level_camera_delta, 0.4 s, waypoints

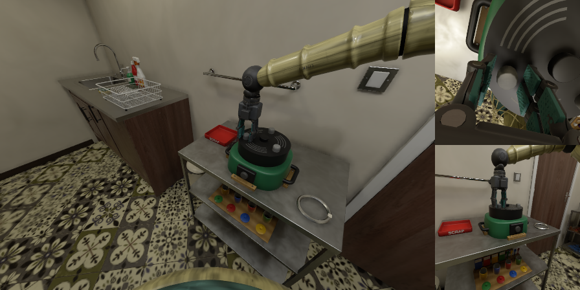R 130 352 548, 0 100 0, 82 0 -57, 44. Camera 528, 0 60 80, 100 0 0

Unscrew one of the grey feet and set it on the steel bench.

R500499501500607500500
